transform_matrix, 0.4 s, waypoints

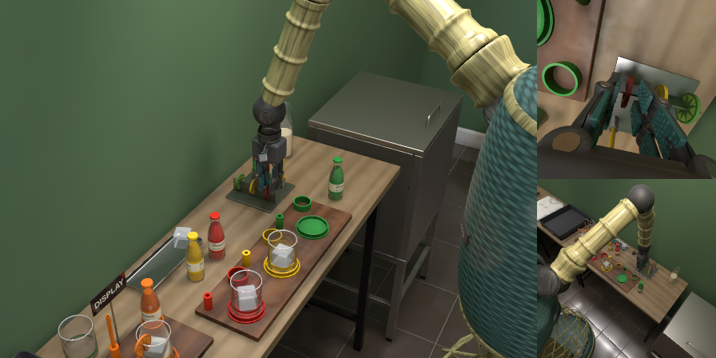R 596 -554 912, 0 0 -100, 91 -41 0, 24. Base. Camera 463 911 1946, 8 -82 -57, -100 -9 0
matrix: 0.409 0.913 0.001 0.596 0.913 -0.409 -0.003 -0.554 -0.002 0.002 -1.000 0.912; gripper: 0.024
base: 0.000 0.000 0.000

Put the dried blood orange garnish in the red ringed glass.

matrix: 0.418 0.909 0.002 0.596 0.909 -0.418 -0.003 -0.554 -0.002 0.003 -1.000 0.912; gripper: 0.000
